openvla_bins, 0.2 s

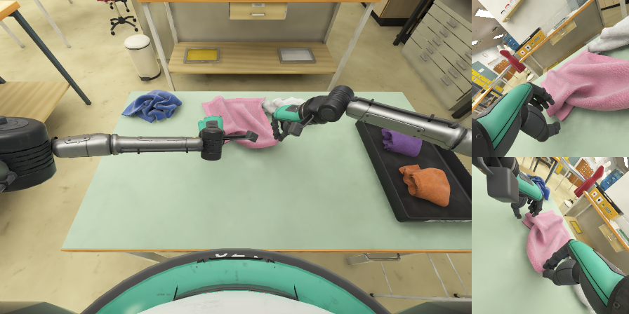R 138 -68 627, 0 55 84, -64 -64 42, 0, tips 16 39 126, 22 51 126, 8 52 126, -13 47 122, -28 49 109. L -59 -69 677, -2 32 95, 13 94 -31, 37, tips 15 -20 124, 22 -73 126, 3 -72 125, -13 -72 122, -28 -73 110. Base. Head 0 54. Camera 1372, 0 -54 -84

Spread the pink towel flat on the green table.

128 128 128 128 128 128 0 128 128 128 128 128 128 128 128 128 128 128 128 128 128 128 129 124 129 147 131 136 100 128 128 128 128 128 128 128 128 128 128 128 128 128 128 128 128 128 128 128 128
